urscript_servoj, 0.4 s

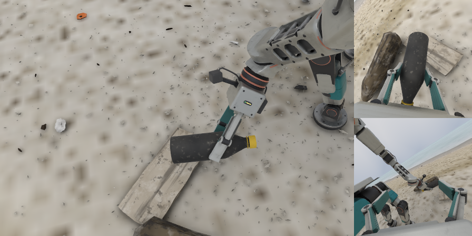R joints 62 12 -48 65 -93 90 -116, 473 78 452, -40 91 -7, 87 36 -33, 144. L joints 29 31 -42 73 137 74 65, 345 502 149, 18 59 -79, 45 -76 -47, 64. Torso joints 42. Camera 147 908 864, 37 -48 -80, -85 -52 -7
servoj([1.0842, 0.2014, -0.8414, 1.1258, -1.6224, 1.5762, -2.0321]) # right
rq_move(0) # right
servoj([0.4983, 0.5482, -0.7387, 1.2711, 2.3846, 1.2992, 1.1340]) # left
rq_move(141) # left
set_torso([0.042])

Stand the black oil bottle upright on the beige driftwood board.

servoj([1.0845, 0.2021, -0.8411, 1.1269, -1.6227, 1.5759, -2.0316]) # right
servoj([0.5774, 0.6246, -0.9130, 1.2590, 2.3320, 1.3095, 0.6647]) # left
rq_move(149) # left
